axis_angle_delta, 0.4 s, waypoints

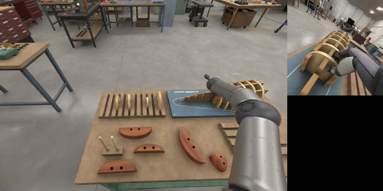R 633 -504 122, 33 -20 -92, -2 -98 20, 20, tips 13 23 105, 20 56 106, 5 56 105, -9 35 49. Base. Camera 132 -5 647, 69 -2 -72, -3 -100 0

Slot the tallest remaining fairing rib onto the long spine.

position: -0.1 0.1 0.6; gripper: 2.2; thumb: 0.0 -0.1 0.0; index: 0.0 0.1 0.0; middle: 0.0 0.1 0.0; ring: 0.0 -0.1 0.7
base: 0.0 0.0 0.0
